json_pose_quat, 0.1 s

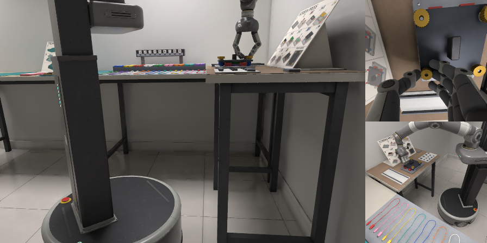R 710 -84 914, 0 0 -100, -70 72 0, 24, tips 0 -24 176, 30 16 177, 0 23 179, -30 17 176. Base. Camera -257 -996 909, 52 82 -26, 84 -54 -2
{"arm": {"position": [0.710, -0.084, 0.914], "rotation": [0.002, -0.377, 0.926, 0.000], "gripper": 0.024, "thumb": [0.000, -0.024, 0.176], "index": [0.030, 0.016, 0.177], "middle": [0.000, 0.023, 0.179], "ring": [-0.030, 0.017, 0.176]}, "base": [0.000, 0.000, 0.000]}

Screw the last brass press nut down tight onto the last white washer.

{"arm": {"position": [0.710, -0.083, 0.914], "rotation": [0.002, -0.380, 0.925, 0.000], "gripper": 0.008, "thumb": [0.000, -0.017, 0.174], "middle": [0.000, 0.016, 0.177], "ring": [-0.030, 0.016, 0.176]}}
